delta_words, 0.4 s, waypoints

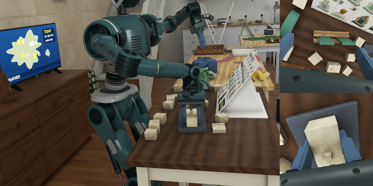R 185 479 1297, 0 100 0, -99 0 13, 44. L 333 232 1797, 20 96 -17, -10 -15 -98, 110. Base. Camera 522, -2 26 97, 100 7 0

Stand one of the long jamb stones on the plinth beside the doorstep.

R up 14 open 22 L left 31 down 33 near 20 tipaway 2 cw 1 tipleft 7 close 24 B500500500
